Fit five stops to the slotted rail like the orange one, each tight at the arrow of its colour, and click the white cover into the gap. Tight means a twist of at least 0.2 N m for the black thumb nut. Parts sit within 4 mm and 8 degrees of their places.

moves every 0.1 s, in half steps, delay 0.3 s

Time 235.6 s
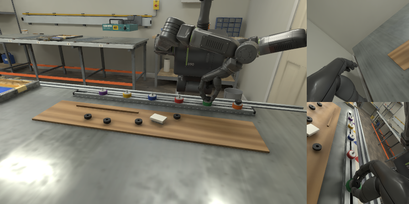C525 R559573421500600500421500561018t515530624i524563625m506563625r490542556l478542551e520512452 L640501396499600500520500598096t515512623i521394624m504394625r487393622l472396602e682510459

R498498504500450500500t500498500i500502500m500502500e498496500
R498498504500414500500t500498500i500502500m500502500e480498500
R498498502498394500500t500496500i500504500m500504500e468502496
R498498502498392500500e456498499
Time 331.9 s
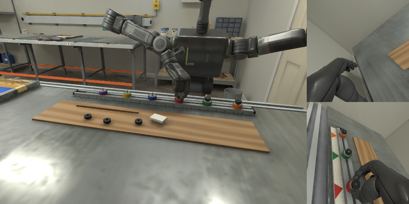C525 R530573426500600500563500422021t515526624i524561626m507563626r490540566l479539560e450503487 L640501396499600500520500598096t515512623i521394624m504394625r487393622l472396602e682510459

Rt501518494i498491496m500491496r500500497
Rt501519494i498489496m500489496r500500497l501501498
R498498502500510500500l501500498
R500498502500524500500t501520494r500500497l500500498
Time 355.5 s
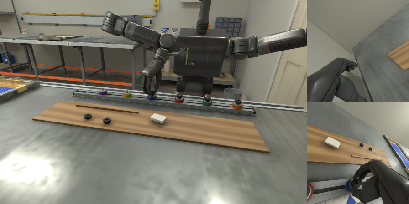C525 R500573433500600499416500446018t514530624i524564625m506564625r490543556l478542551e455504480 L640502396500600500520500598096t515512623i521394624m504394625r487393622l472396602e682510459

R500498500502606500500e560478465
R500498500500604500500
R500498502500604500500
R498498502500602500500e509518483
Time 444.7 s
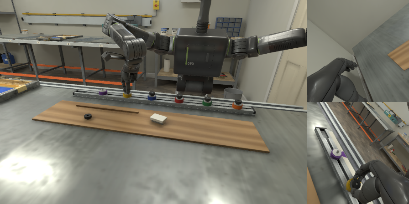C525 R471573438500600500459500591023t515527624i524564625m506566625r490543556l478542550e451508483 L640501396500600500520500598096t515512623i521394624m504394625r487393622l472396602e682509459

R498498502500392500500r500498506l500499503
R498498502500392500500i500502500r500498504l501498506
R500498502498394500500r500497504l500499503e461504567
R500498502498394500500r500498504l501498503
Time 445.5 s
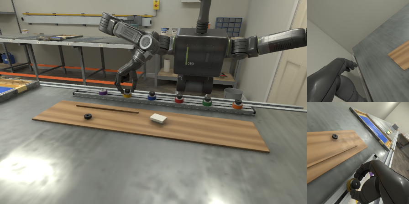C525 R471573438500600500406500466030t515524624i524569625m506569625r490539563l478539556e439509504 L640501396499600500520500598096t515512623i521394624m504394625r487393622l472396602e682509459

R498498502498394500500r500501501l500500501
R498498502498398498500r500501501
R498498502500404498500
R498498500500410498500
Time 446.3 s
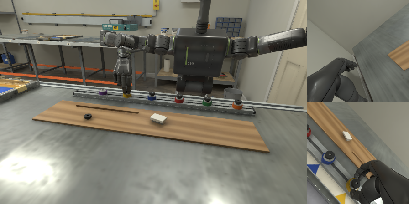C525 R471573438500600500518500402030t515524624i524569625m506569625r490540566l479539559e431528532 L640501396500600500520500598096t515512623i521394624m504394625r487393622l472396602e682509459

hold
R500498502500504500500t500504500i500496500m500495500
R502498502500508500500t500505500
R502498502500510500500i500496500m500495500
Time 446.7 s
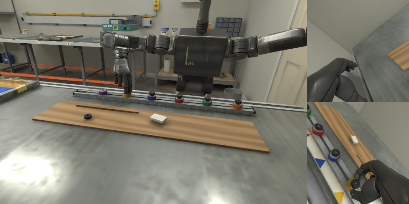C525 R471573438500600500524500403030t515524624i524569625m506569625r490540566l479539559e431528533 L640501396500600500520500598096t515512623i521394624m504394625r487393622l472396602e682509459

R500498502500510500500t500504500i500496500m500495500
R500498502500514500500t500499500i500496500m500499500
R500498502500522500500t500501500i499500500m500499500
R500500504500548500500t500507498i499499499m500497498
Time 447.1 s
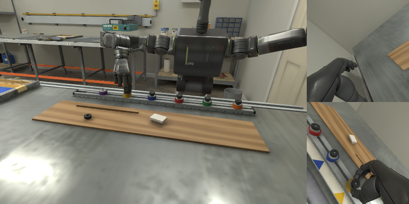C525 R471573438500600500518500402022t515528625i524565625m506565626r490540566l479539559e431528533 L640501396500600500520500598096t515512623i521394624m504394625r487393622l472396602e682509459

R500500504502576500500t501512497i499497499m500494498r500500497l501501498
R500498502502596500500i500495499
R500498500500604500500t501511497m499492497r500500497l501500497
R500498500500606500500t501512497i499494498m499491497r500500497l500500498
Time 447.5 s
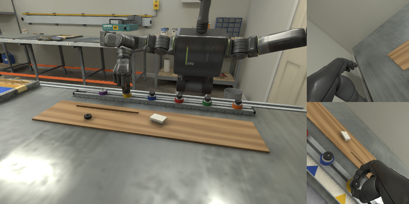C525 R471573438500600500486500401020t515530624i523565625m507565626r490540565l479539559e431526530 L640501396500600500520500598096t515512623i521394624m504394625r487393622l472396602e682509459

R500498500500604500500t501513496i499494498r500500497l500500498e530446395
R500498502500606502500r500500497l500500498e542438392
R498498502500606502500t502513496m500493497r500500497l500501498
R498498502502608500500l500501498
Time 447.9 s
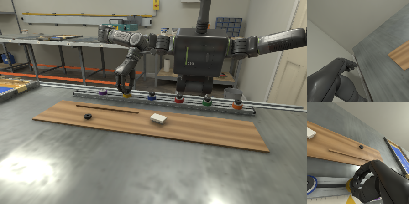C525 R470573438501600500423501436018t515530624i524563625m506563625r490540561l479539556e434517512 L640501396500600500520500598096t515512623i521394624m504394625r487393622l472396602e682509459

R498498502502606500500r500501497l500501498e544474422
R498498502502606500500e551462432
R498498502500606500500l500501498e546470444
R498496502500606500500r499501499
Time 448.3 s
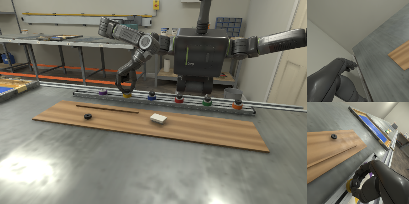C525 R470574438500600500400500505018t515530624i524563625m506563625r490540558l479540553e443510494 L640501396500600500520500598096t515512623i521394624m504394625r487393622l472396602e682509459

R496498502500606500500e521504466
R496498502500604500500
R496498502500600500500r500502499
R498498502500572500500
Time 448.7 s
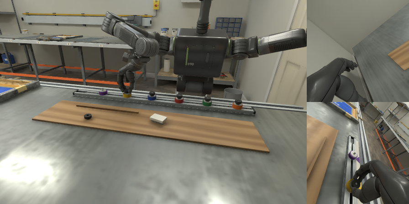C525 R470573438500600500430500572018t515530624i524563625m506563625r490541556l478541551e450507484 L640501396500600500520500598096t515512623i521394624m504394625r487393622l472396602e682510459

R498498502500534500500
hold
hold
R498498502498494498500t503512497m500494498
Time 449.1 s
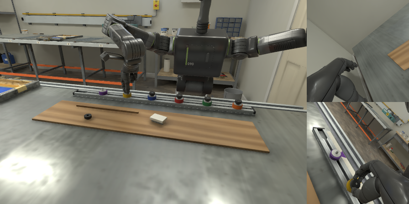C525 R470573438500600500474500596018t515530624i524563625m506563625r490543556l478541551e451509482 L640501396500600500520500598096t515512623i521394624m504394625r487393622l472396602e682510459

R498498502500492498500t501505499i499498499m500498499
R498496502500490500500t500499500i500501500m500501500
R500498502500484500500i500501500m500501500
R500498502498452500500t500498500i500502500m500502500
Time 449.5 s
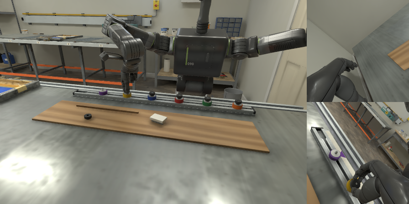C525 R470573438501600500471500596019t515529624i524563625m506563625r490543556l478541551e451509483 L640501396500600500520500598096t515512623i521394624m504394625r487393622l472396602e682510459

R500498502498416500500t500498500i500502500m500502500e501482510
R500498502500396500500t500497500i500503500m500503500
R500498502500392502500
R500498502500394500500i500502500m500503500r500499502l500499501
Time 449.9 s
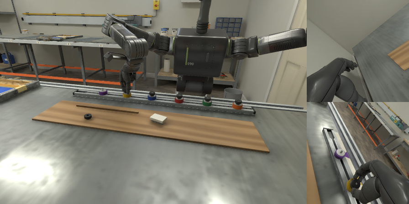C525 R470573438500600499442501582023t515527624i524565625m506566625r490543556l478541551e450507484 L640501396500600500520500598096t515512623i521394624m504394625r487393622l472396602e682510459

R500498502500392500500i500502500r500496503l501497503e470496550
R500498502500392500500r500499505l501498505
R500498502498392500500t500499500r500499504l500499503
R500500504500394500500r500501505l500500502
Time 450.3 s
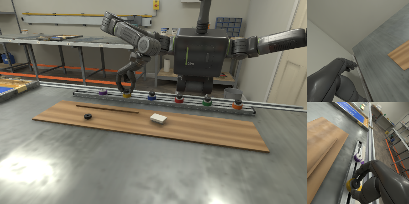C525 R470573438500600500402500519028t515525624i524568625m506569625r490542557l478540552e446506491 L640501396499600500520500598096t515512623i521394624m504394625r487393622l472396602e682509459

R500498504500394500500r500499505l500500502
R500498502500392500500
R498498502498394500500r500500502
R498498502498396500500r500500501l501500502
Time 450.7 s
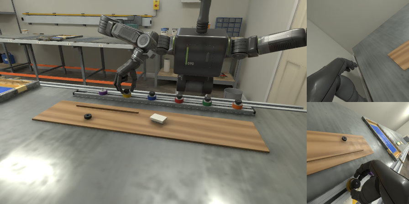C525 R470573438500600501416501446030t515524624i524569625m506569625r490541563l478539556e437511508 L640501396499600500520500598096t515512623i521394624m504394625r487393622l472396602e682509459

R498498502498398498500
R498498502500402498500
R498498502500406498500l500500501
R498496500498428498500
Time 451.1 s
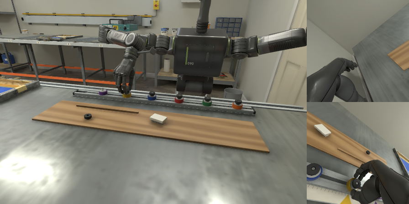C525 R470573438499600501475500403030t515524624i524569625m506569625r490540566l479539558e431524527 L640501396500600500520500598096t515512623i521394624m504394625r487393622l472396602e682509459

R498496500498464498500
R500496500498490498500
hold
hold
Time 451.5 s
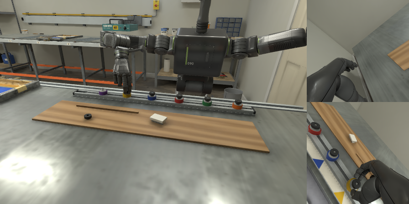C525 R470573438500600500523500403030t515524624i524569625m506569625r490540566l479539559e431528533 L640501396500600500520500598096t515512623i521394624m504394625r487393622l472396602e682509459

R498500502500504500500t500502501i500498501m500497500
R498500502502508500500t500504501i500496501m500495500
R500498502502510500500t500505500i500495500m500495500
R502498502500510500500t500506500i500493500m500495500
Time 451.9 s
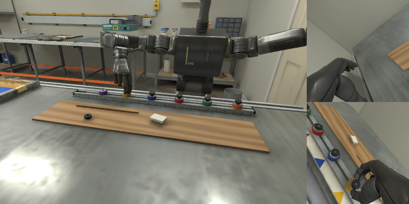C525 R470573438500600499523499403029t515524624i524569625m506569625r490540566l479539559e431528533 L640501396500600500520500598096t515512623i521394624m504394625r487393622l472396602e682509459

R500498502500510500500t500506500i500493500m500495500
R500498502500510500500t500501500i499499500m500494500
Rt501511497i498494498m500495498r500500499
Rt503522492i498490496m500492495r500500497l500500498
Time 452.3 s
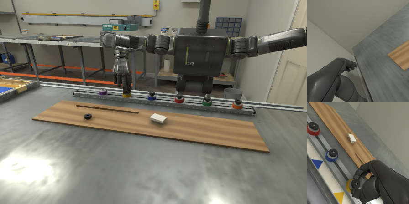C525 R470573438500600500516500401020t514528625i525564626m506563626r490540566l479539559e431528533 L640501396500600500520500598096t515512623i521394624m504394625r487393622l472396602e682509459

Rt503527490i498487495m500490494l501500497
Rt503521493i499489496m500492496r500500497
Rr500500497l501501497
R500496502500504500500r500500497
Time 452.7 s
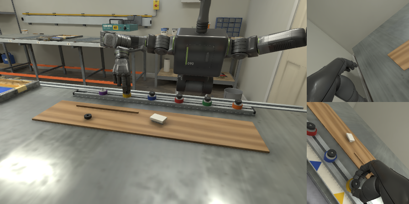C525 R470573438500600500514500401017t515530624i524563626m506562625r490540564l479539558e431528533 L640501396500600500520500598096t515512623i521394624m504394625r487393622l472396602e682509459

R500496502500518500500t502521493m499491496r500500497l500500498
R502496502498530500500i497488496r500500497l500500498
R504498502498538500500t503522492l500500498
R504498502500544500500m500490496r500501498l500501498
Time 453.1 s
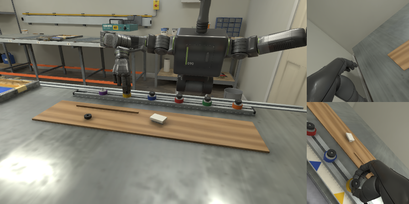C525 R470573438500600500509500400017t515530624i525563626m506562625r490540560l479540555e431528532 L640501396500600500520500598096t515512623i521394624m504394625r487393622l472396602e682509459

R502498502502562500500t505523492e505468461
R502498502502582500500t505525490i498486495m500488495r500501498l500501499
R502498502500594500500t506527489i498485494m500487494r499501499l500501499
R502498502500596502500e525440406
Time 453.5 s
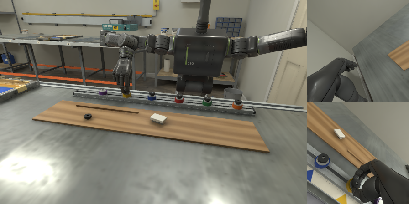C525 R470574438501600500476500403017t513531624i524563626m506563625r490541558l479540552e431525528 L640501396500600500520500598096t515512623i521394624m504394625r487393622l472396602e682509459

R502496502500596502500i497485495r499501499l500501499
R502496500502596500500r500502499
R502496500502596500500
R502496502502596500500e545470412
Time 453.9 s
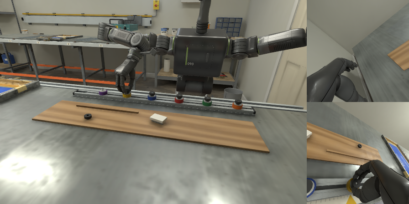C525 R470574438500600499422500438017t514531624i525563625m507562625r490542557l478541551e435514511 L640501396500600500520500598096t515512623i521394624m504394625r487393622l472396602e682510459

R502496502502596500500
R502498502502594500500e541476437
R502498502502580500500e540472451
R500496502500568500500
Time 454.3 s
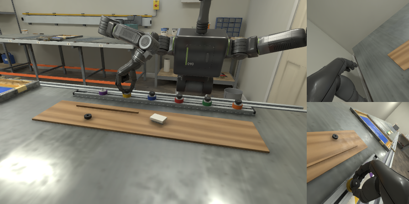C525 R470574438500600499400500501017t513531624i525563625m507563625r490543556l478542551e443509494 L640501396500600500520500598096t515512623i521394624m504394625r487393622l472396602e682510459

R500496502500562500500t508527490
R500496502500562500500
R500496502500560498500
R500496502500560498500
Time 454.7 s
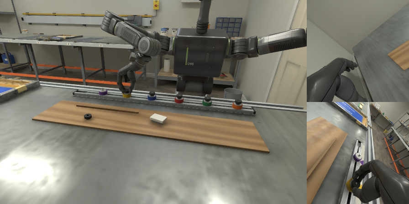C525 R470574438500600499413500549017t512531624i525563625m507563625r490543556l478542551e449506487 L640502396500600500520500598096t515512623i521394624m504394625r487393622l472396602e682510459

R500496502500560498500t510527490m498486494
R500496502500560500500e507502489
R502496502500558500500
R502496502500554500500t512527489
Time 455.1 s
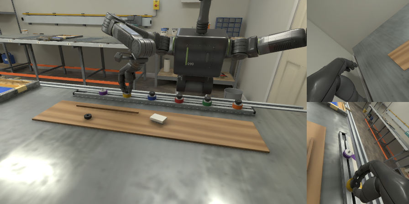C525 R470574438500600500441500581016t511531624i525562625m507563625r490543556l478542551e451508483 L640501396500600500520500598096t515512623i521394624m504394625r487393622l472396602e682510459

R500498502500534498500
hold
R498496502t513527489i496484494m501490495
R498496502500502500500
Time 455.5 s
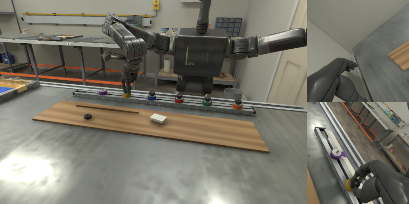C525 R471574438500600500472500596015t511531624i525562626m505561624r490543556l478542551e451508482 L640501396500600500520500598096t515512623i521394624m504394625r487393622l472396602e682509459

hold
Rt512526490i496484494
R496496502498498500500t506513497i498492498m500495498
R496496502498494500500t499500500i499500500m499500500
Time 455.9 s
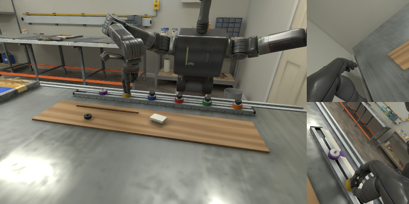C525 R471574438500600500473500596015t512531624i526563626m506561624r490543556l478542551e451509482 L640501396499600500520500598096t515512623i521394624m504394625r487393622l472396602e682509459

R496498502500490500500t500499500i500501500m500501500
R498498500500490500500t500499500i500502500m500502500
R498498500500490500500t501499500i500502500m501502500
R498498502500490500500t501497500i500503500m500503500
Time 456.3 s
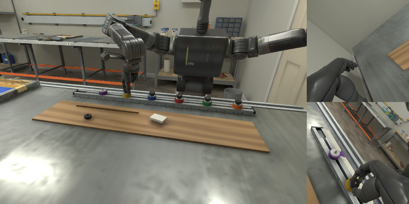C525 R471573438500600500470500595018t511529624i526564626m505562625r490543556l478542551e451508482 L640501396499600500520500598096t515512623i521394624m504394625r487393622l472396602e682509459

R498498502500466500500t502494500i499505500m500506500r500499502l500499501
R498498502500432500500t503495500m500507500r500498506l501498505
R500498502500408500500t502498500i498502499m501504500r500498504l500498504e497486512
R502498502498398500500r500497504l501498504
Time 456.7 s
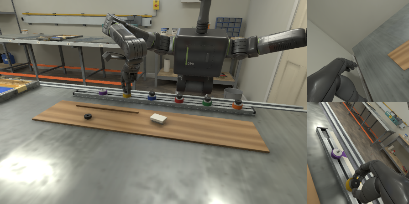C525 R470573438500600500458500591025t512526624i526568626m506566625r490543556l478542551e451508482 L640501396500600500520500598096t515512623i521394624m504394625r487393622l472396602e682509459

R502498502498396500500i499500500m500499500r500498504l500499505
R500498502500396500500t501500500l501500504e475496542
R498498502500398500500
R500498502500398500500r500501502
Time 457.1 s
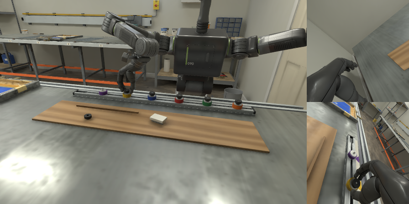C525 R471573438500600499410501544031t514524624i524570625m506570625r490539562l478539556e448506487 L640501396499600500520500598096t515512623i521394624m504394625r487393622l472396602e682509459

R500498504500398500500l500500501e460512575
R500498504500396500500
R500498504498398500500e453554594
R500500504498398500500
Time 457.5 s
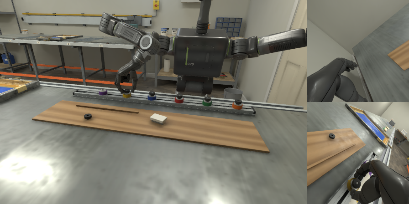C525 R471573438501600500404501473031t515524624i524570626m506570625r490540565l479539559e441507500 L640501396499600500520500598096t515512623i521394624m504394625r487393622l472396602e682510459

R498500502498424500500
R498498502498462500500
R500498500500490500500
R500498502
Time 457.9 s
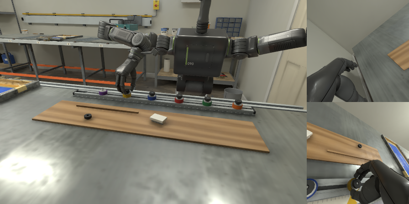C525 R471573438500600500441500419031t515524624i524570626m506570625r490540566l479539560e433518518 L640501396500600500520500598096t515512623i521394624m504394625r487393622l472396602e682509459

hold
Rt500503500i500496500m500497500
R496498502500504500500t500505500i500494500m500496500
R496498502500508500500i500494500m500496500
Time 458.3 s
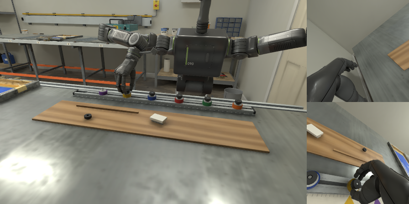C525 R471573438500600500445500416031t515524624i524570626m506570625r490540566l479539560e433519519 L640502396500600500520500598096t515512623i521394624m504394625r487393622l472396602e682509459

R496498500500510500500t500504500i500494500m500496500
R500498500500512500500t500504500i500498500m500495500
R500498502500514500500t500499500
R500498502500522500500t501506499i499495499m500498499
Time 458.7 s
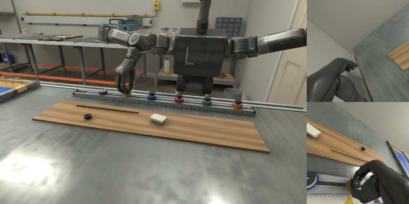C525 R470573438500600500441500419021t515528624i524564626m506565625r490540566l479539560e433518519 L640501396500600500520500598096t515512623i521394624m504394625r487393622l472396602e682509459

R500498502500540500500t502516495i498490497m500493497r500501498l500500498
R500498502500558500500t503521493i498488496m500491496r500500497l501500497
R500498502500566500500
R498498502500568500500t506522493i498487496m500490496r500500497l501501497e529468436
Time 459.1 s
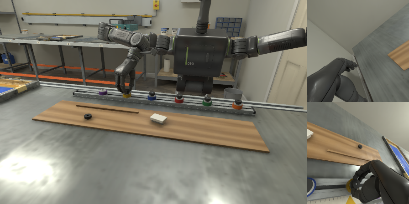C525 R470573438500600500428500430019t514529624i524562626m506564625r490540565l479539559e434516514 L640501396500600500520500598096t515512623i521394624m504394625r487393622l472396602e682509459

R498498502500570500500t508524491i497486495m499489495r500500497
R498498502500570500500t511526490i497485494m499488494l500500498
R500498502500570500500t513527490i497486495r500500497l500500498
R500496502500568500500t515526490l500500498
